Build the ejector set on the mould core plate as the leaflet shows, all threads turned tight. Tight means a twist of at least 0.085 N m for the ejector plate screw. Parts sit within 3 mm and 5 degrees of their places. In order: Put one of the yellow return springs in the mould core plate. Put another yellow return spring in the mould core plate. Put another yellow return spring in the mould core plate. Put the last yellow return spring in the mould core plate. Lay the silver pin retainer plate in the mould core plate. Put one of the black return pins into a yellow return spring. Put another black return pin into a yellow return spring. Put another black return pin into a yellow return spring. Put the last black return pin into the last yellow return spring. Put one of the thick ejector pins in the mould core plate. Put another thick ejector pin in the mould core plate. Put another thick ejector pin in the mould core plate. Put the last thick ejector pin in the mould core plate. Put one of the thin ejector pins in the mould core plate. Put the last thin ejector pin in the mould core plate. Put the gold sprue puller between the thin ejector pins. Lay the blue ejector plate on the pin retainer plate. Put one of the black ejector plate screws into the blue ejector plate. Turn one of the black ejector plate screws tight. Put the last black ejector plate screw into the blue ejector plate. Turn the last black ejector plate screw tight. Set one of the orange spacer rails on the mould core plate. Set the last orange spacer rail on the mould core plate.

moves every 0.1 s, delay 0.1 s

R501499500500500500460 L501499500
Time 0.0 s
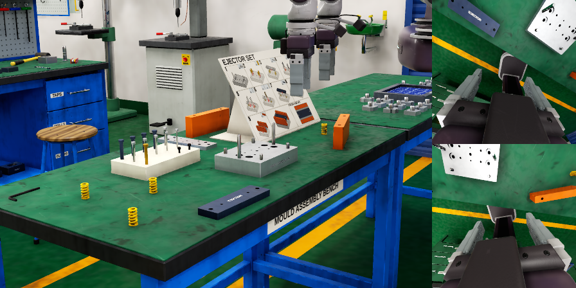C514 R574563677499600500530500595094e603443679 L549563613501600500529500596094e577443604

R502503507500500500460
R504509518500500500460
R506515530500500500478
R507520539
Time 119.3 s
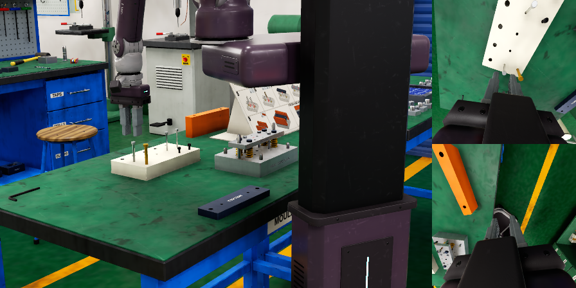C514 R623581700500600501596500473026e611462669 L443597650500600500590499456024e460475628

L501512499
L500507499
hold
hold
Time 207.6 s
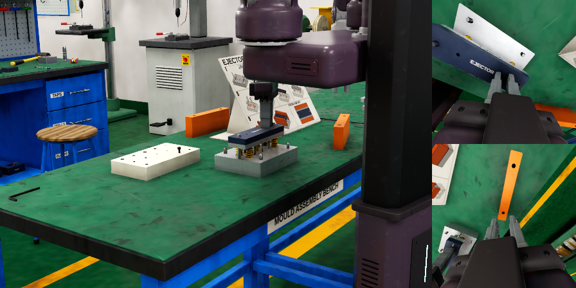C514 R594581721499600501600500508026e593462687 L534599679500600498517502599016e530488634

L500499498500441500500
L500499498500441500500
L500499499500441500500
L500499499500445500500
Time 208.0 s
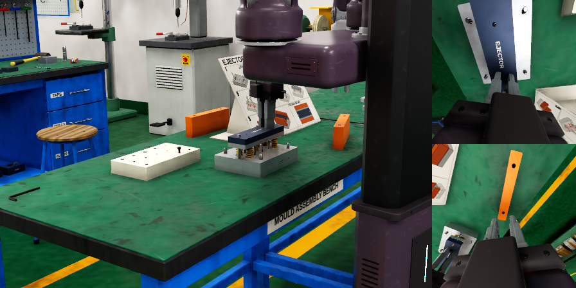C514 R594581720499600501600500508026e593462687 L534599679500600499434501575016e530488634

L500499499500465500500
hold
hold
hold
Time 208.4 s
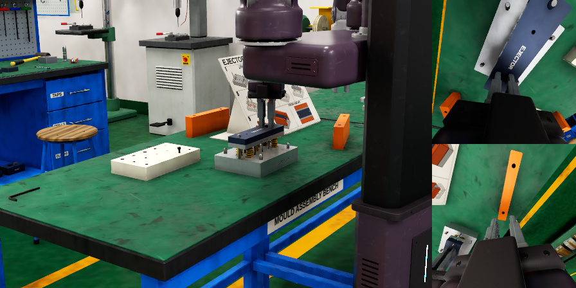C514 R594581721499600501600500508026e593462687 L534599679501600499405501531016e530488634

L500499498500500500484
hold
hold
hold
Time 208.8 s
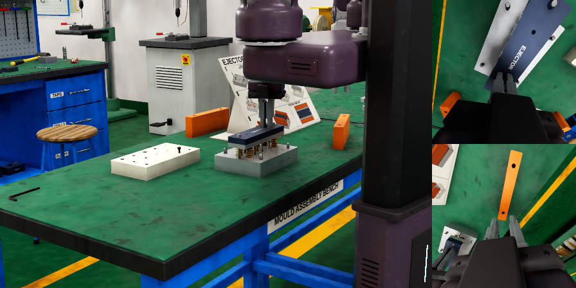C514 R594581721499600501600501508026e593462687 L534599679501600499405501531009e530488634

L500499498501513500500
L500499498501535500500
L500499498500551500500
L500499498500556500500
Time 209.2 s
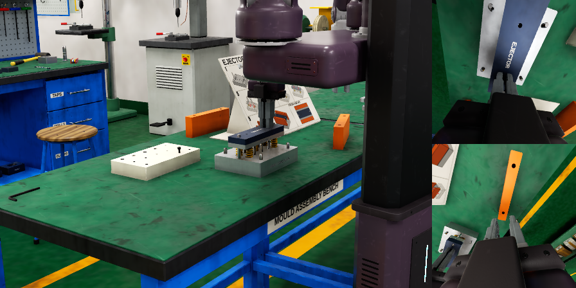C514 R594581721499600501600500508026e593462687 L534599679500600499421501562009e530488634

L500499498500556500500
L500499498500556500500
L500499498500556500500
L500499498500556500500
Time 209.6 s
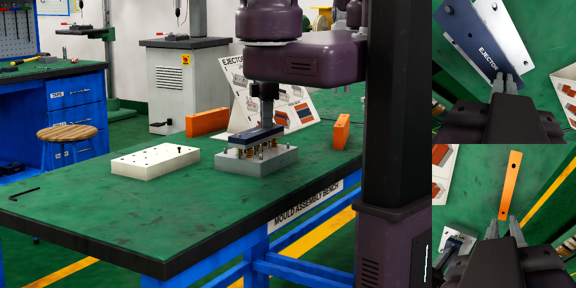C514 R594581721499600501600500508026e593462687 L534599679500600499494501600009e530488634

L500499498500556500500
L500499498500556500500
L500499498500557500500
L500499498500557500500
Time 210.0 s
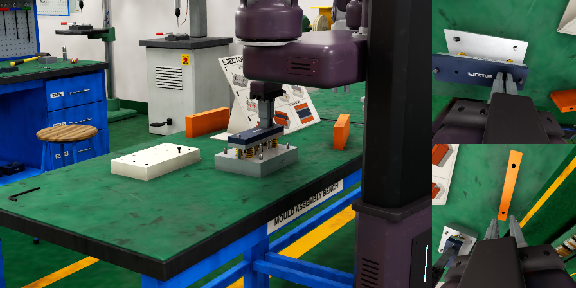C514 R594581721499600501600500508026e593462687 L534599679500600499571500571009e530488634

L500499498500556500500
L500499498500556500500
L500499498500556500500
L500499498500556500500
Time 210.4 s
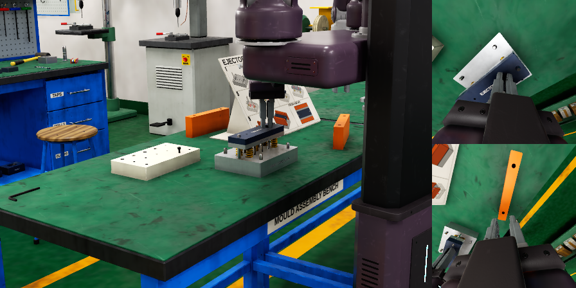C514 R594581721499600501600500508026e593462687 L534599679500600499600500494009e530488634

L500499499500557500500
L500499499500557500500
L500499499500556500500
L500499499501556500500
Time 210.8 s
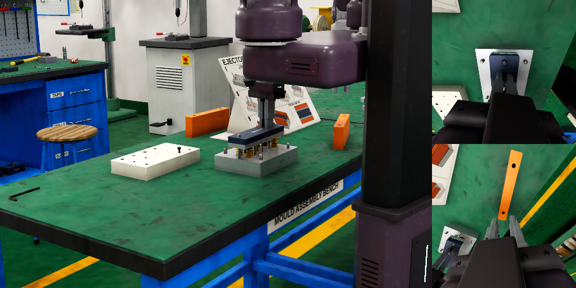C514 R594581720499600501600500508026e593462687 L534599679500600499562499421009e530488634

L500499499501557500500
L500499498500557500500
L500499498500557500500
L500499498500557500500
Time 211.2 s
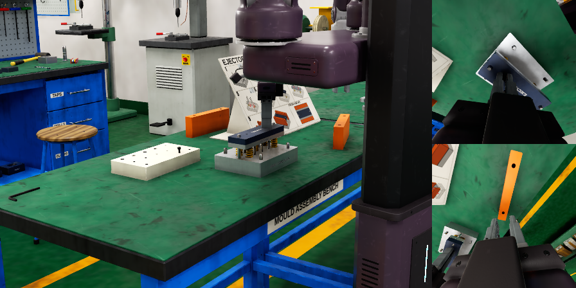C514 R594581721499600501600500508026e593462687 L534599679500600499482499402009e530488634

L500499498500544500500
L500499498500521500500
hold
hold
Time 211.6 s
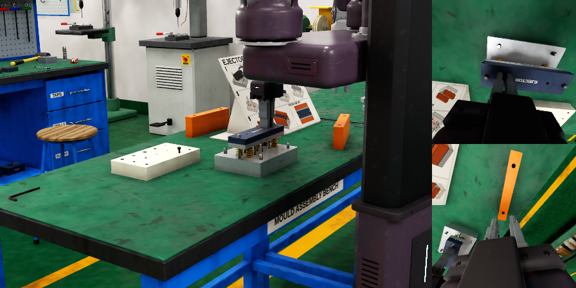C514 R594581721499600501600501508026e593462687 L534599679500600499436499423009e530488634

L500499499500519500500
L500499499500536500500
L500499499501527499500
hold
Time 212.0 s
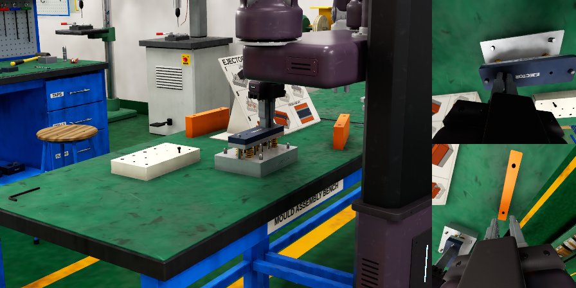C514 R594581720499600501600500508026e593462687 L534599679500600499416499446009e530488634

L500499498500501500500
hold
hold
L500499498500520500500
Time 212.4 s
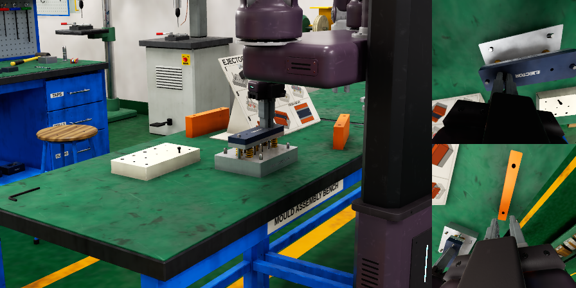C514 R594581721499600501600501508026e593462687 L534599679500600499414500449008e530488634

L500499498500536500500
L500499499500527500500
hold
hold
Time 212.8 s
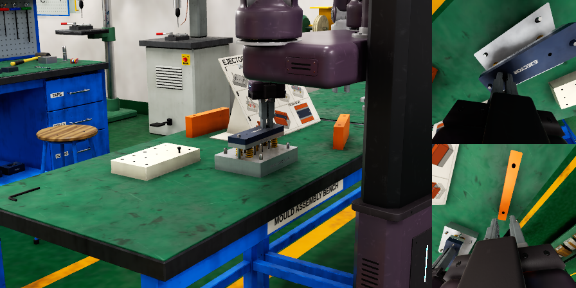C514 R594581720499600501600500508026e593462687 L534599679500600499402500482009e530488634

L500499499
L500499499501500500510
L500499499501500500507
hold
hold
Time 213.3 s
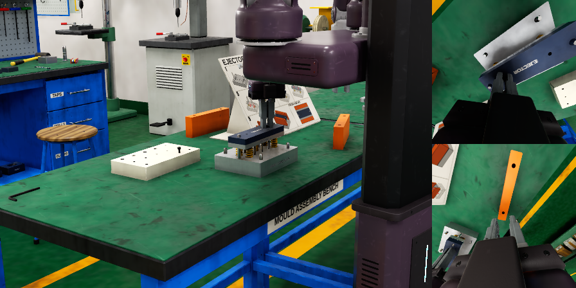C514 R594581720499600501600501508026e593462687 L534599679500600499402500482009e530488634

hold
hold
L500497498
L499488498
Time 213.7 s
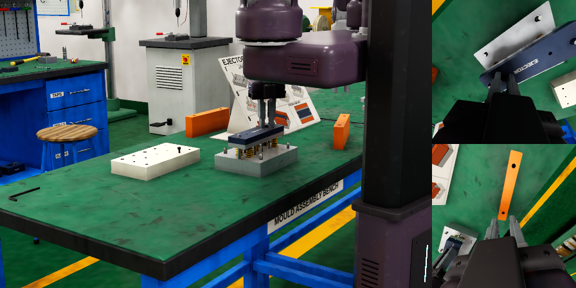C514 R594581721499600501600500508026e593462687 L534599679500600499402500482016e530488634

L498479498500499500507
L495481498500494500500
L491490497500487500500
L485498497500477500500
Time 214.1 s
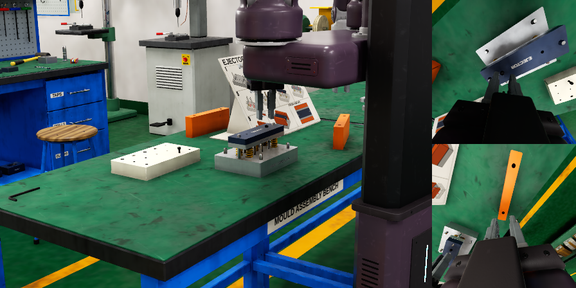C514 R594581720499600501600501508026e593462687 L532593678500600499403500476023e530483633

L479502497500469500500
L477504495499465500500
L476505495500464500500
L476504495500464500500
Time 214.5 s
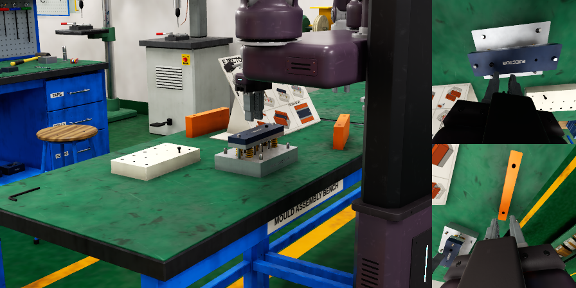C514 R594581721499600501600501508026e593462687 L524594677501600499424500435023e525483633

L477504495500465500500
L476504495500465501500
L476504496500464501500
L476504496500464500500
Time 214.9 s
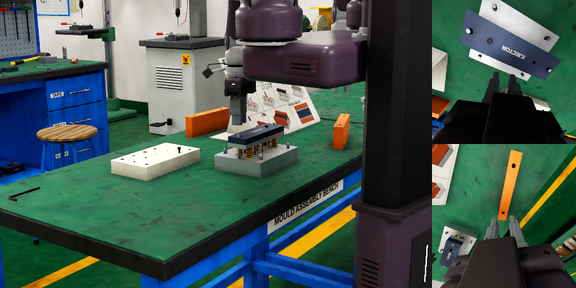C514 R594581720499600501600501508026e593462687 L513596676500600499469499405023e518484633

L476505495500465500500
L476505495500465501500
L476504496500464501500
L477504496500464500500
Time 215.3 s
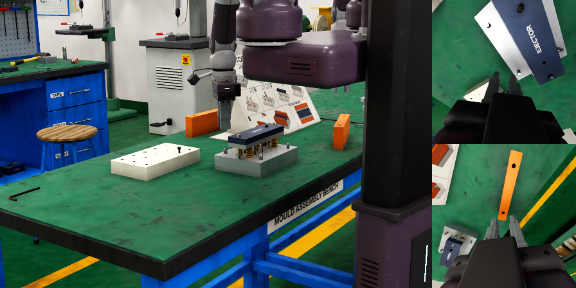C514 R594581721499600501600501508026e593462687 L503598675500600499522499402023e512486632

L477504495500465500500
L476504495500465500500
L476504496500465501500
L476504495500464501500
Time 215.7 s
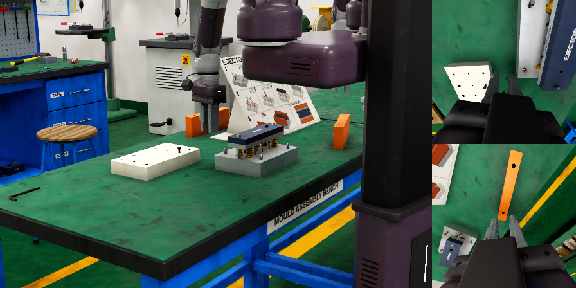C514 R594581721499600501600501508026e594462687 L493601673501600499569499428023e505489631

L476504495500464500500
L476504496500465500500
L476505495500465500500
L476504496501465501500
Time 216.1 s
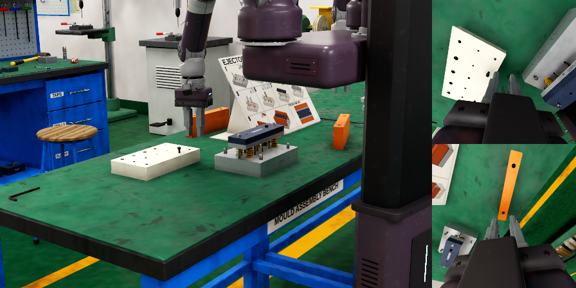C514 R594581720499600501600501508026e594462687 L482603672501600499596499473023e499492630

L478504496500466501500
L482503496500473500500
L487502496500481500500
L494500498501490501500
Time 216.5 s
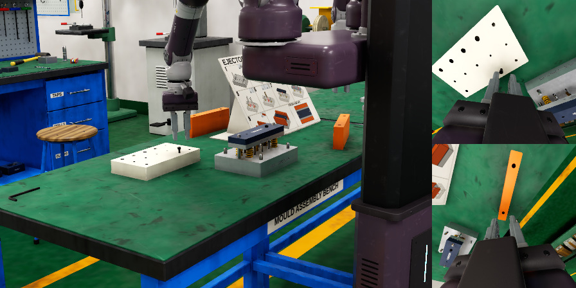C514 R594581721499600501600501508026e594462687 L473605671501600499598499518023e493495629

hold
L500499499500500500500
hold
hold
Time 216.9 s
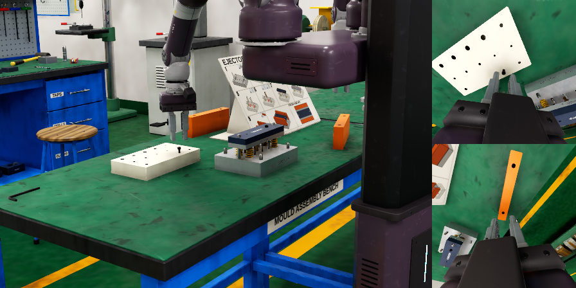C514 R594581720499600501600501508026e594462687 L473605671501600499597500524023e492496628

L500506498
L500513498
L500514498
L500512499
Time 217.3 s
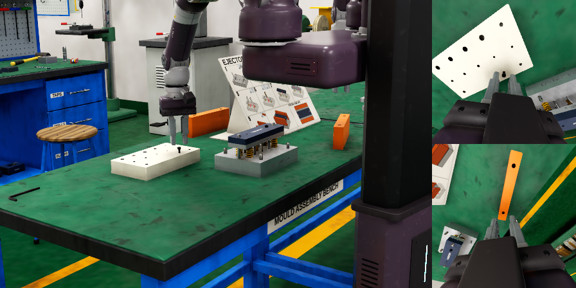C514 R594581720499600501600500508026e594462687 L472609671501600499597500524023e492499629

L500507499
hold
L500499498
L500499498500500500477
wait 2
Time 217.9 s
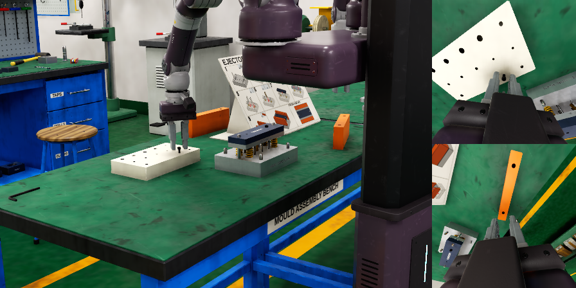C514 R594581720499600501600501508026e594462687 L472612671501600499597500524023e492502629

hold
hold
hold
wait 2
L500486499
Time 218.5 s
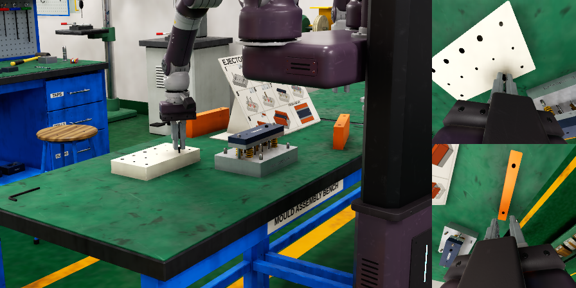C514 R594581720499600501600500508026e594462687 L472612671501600499597500524009e492502629

L502475498500498500500
L506476497500491500500
L511484495500483500500
L517488495500474500500
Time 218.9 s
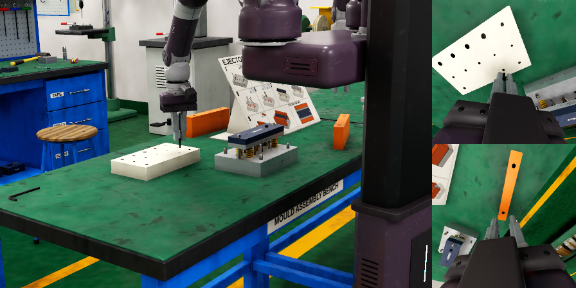C514 R594581720499600501600500508026e594462687 L473604670500600499596500529009e493495628

L522489494500467500500
L523489493500464500500
L524490492500463499500
L524490492500463499500
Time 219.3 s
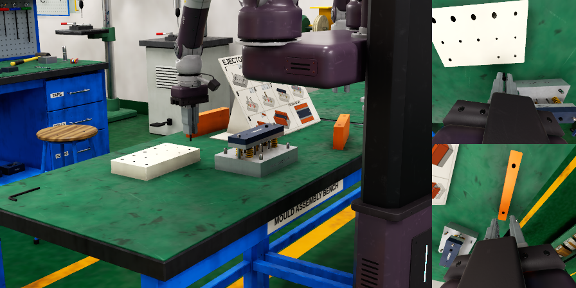C514 R594581721499600501600500508026e594462687 L482600668500600500573501569009e498487628

L524489492500463499500
L523489492500463499500
L523490493500463500500
L524490493500463500500
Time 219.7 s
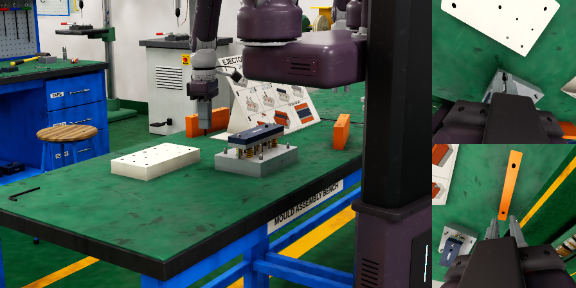C514 R594581720499600501600500508026e594462687 L492595666500600500525500597009e504480628

L524489493500464499500
L523489492500464499500
L523490492500463500500
L523490493500463500500
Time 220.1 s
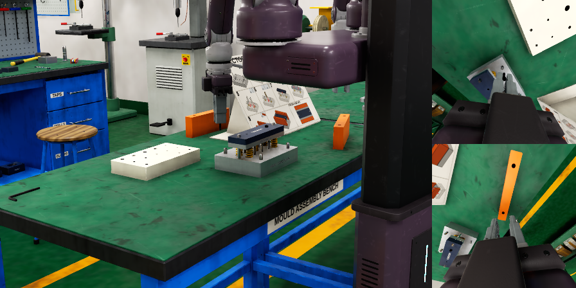C514 R594581721499600501600500508026e593462687 L502591663500600500471500596009e510474627

L524490493500463499500
L524490492500463499500
L523490493500465500500
L518492494500469500500
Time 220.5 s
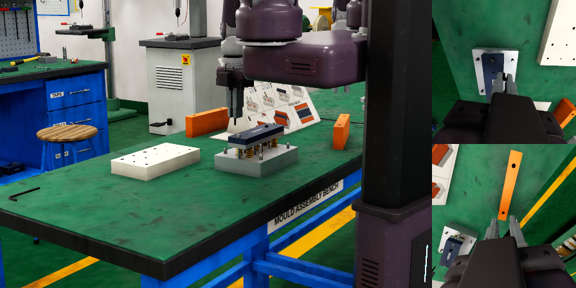C514 R594581721499600501600500508026e593462687 L513587660500600500425500566009e517469625

L513497495500476499500
L508506497500487499500
L504513497
L502510498500499500500
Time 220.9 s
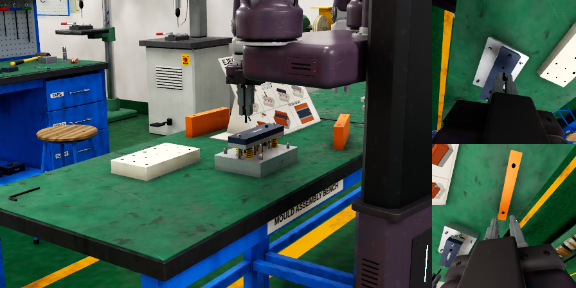C514 R594581720499600501600501508026e593462687 L519587659500600499407500536009e521468624

hold
hold
hold
L499505499
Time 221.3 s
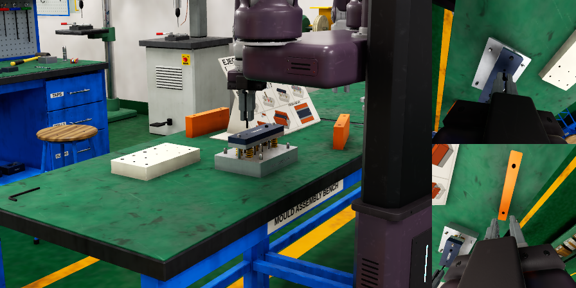C514 R594581721499600501600500508026e593462687 L519589658500600499406500535009e521470625

L499510499
L500510499
L500508500
L500507499
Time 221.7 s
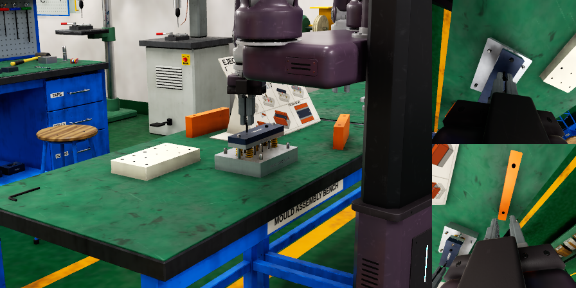C514 R594581721499600501600500508026e593462687 L519593658500600499406500535009e521473627

L500508498
L500508499
L500507499
L500504499
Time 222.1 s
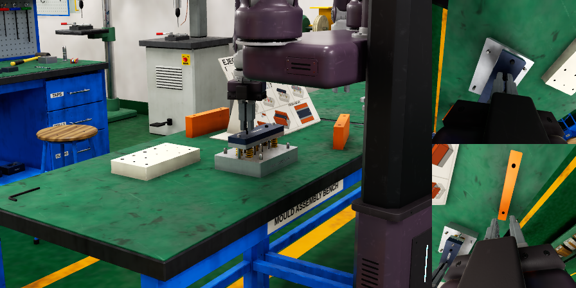C514 R594581720499600501600501508026e593462687 L519597659500600499406500535009e521476628

hold
hold
L500500499501524500500
L500500499501548500500
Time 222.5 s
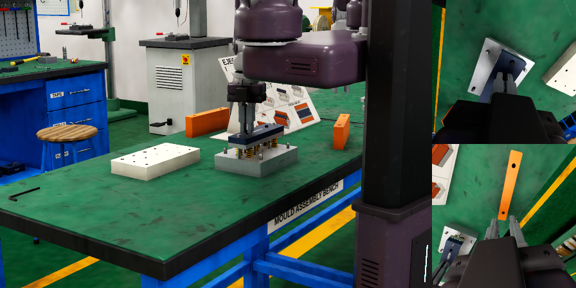C514 R594581720499600501600500508026e593462687 L519598659500600499406500535009e521477628

L500500499500557500500
L500500499500558500500
L500500499500558500500
L500500499500558500500
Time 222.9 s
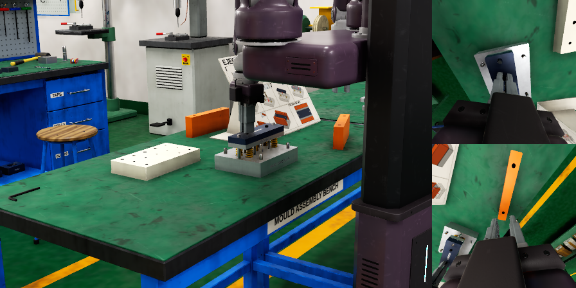C514 R594581720499600501600501508026e593462687 L519598659500600500458500591009e521477628

L500500499500558500500
L500500499500558500500
L500500499500558500500
L500500499500558500500
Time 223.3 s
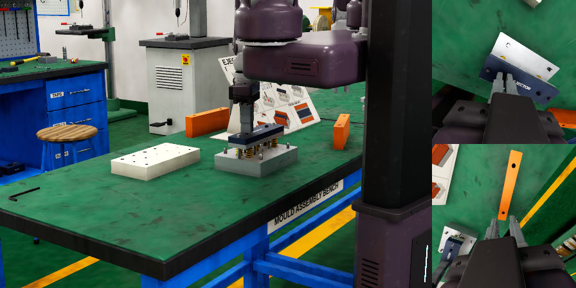C514 R594581720499600501600500508026e593462687 L519598659500600499541501591009e521477628

L500500499501558500500
L500500499501558500500
L500500499500558500500
L500501499500558500500
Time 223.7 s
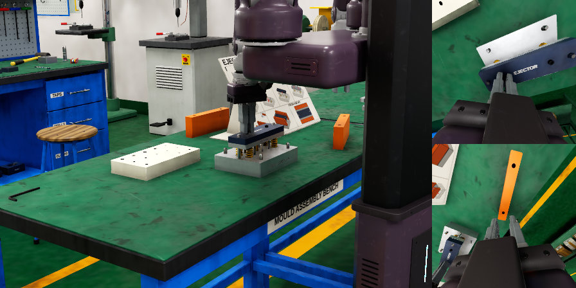C514 R594581720499600501600500508026e593462687 L519598659500600500596500528009e521477628

L500501499500558500500
L500501499501558500500
L500501499501558500500
L501501499501558501500
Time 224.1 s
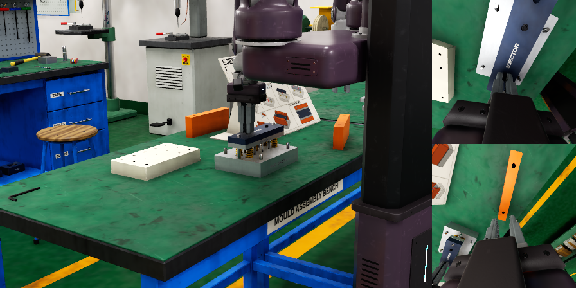C514 R594581720499600501600500508026e593462687 L519598659501600499583499445009e520477628

L501501499500558501500
L501501499500558500500
L501501499500558500500
L501501499501558500500
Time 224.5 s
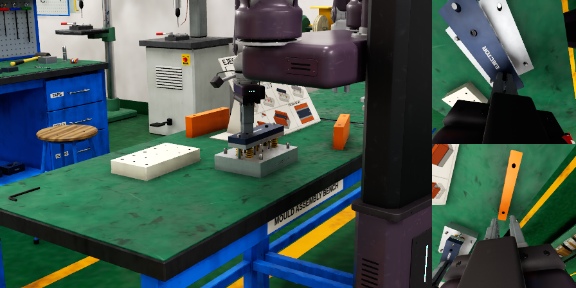C514 R594581720499600501600500508026e593462687 L519598659500600499512499401009e521478628

L501501499501558500500
L501501499500558500500
L501501498500559500500
L500501498500555499500
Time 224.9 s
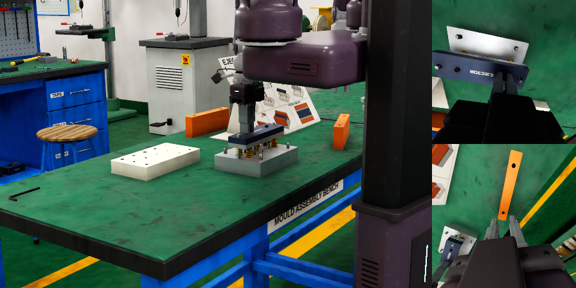C514 R594581720499600501600500508026e593462687 L519598659500600499433499426008e521478628

L500501498500534499500
L500500499500512500500
hold
hold
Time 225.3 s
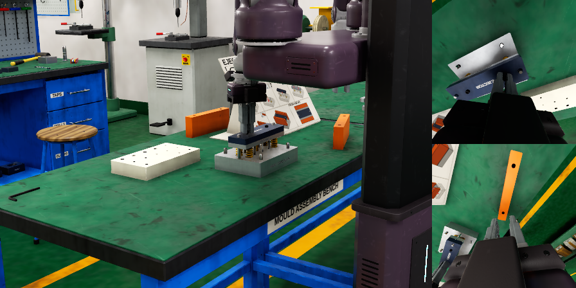C514 R594581721499600501600501508026e593462687 L519598659500600499405500469008e521478628

L501500499501500500510
L501500499501500500507
L500500499500496500500
L499499498500475500500
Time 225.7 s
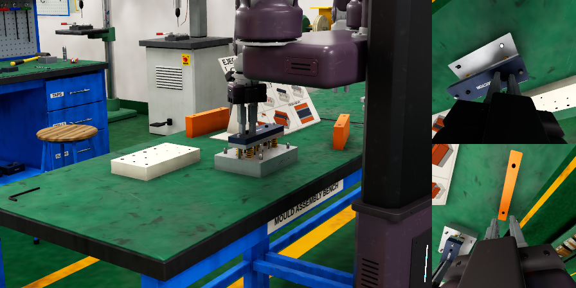C514 R594581721499600501600500508026e593462687 L519598659500600500405500470018e521478628

L500499498500453500500
L500499499500443500500
L500499499500441500500
L500499499500441500500
